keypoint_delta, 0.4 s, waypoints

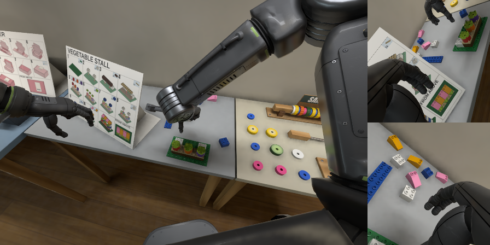R 6 401 336, 0 100 0, 38 0 92, 60, tips 13 3 106, 20 75 105, 5 76 105, -9 34 55, -18 33 50. L -297 320 247, 0 100 0, -77 0 -64, 54, tips 12 -6 104, 20 -73 105, 6 -73 105, -8 -34 55, -18 -33 50. Base. Head -10 50. Camera 522, 0 77 64, 100 0 0

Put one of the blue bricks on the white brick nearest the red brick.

R537519613494500509505499491t500502499i500498500m500497500r501500500l501500500 L500500500497500497503500503t500500500i500500500m500500500r500500500l500500500 B500500500
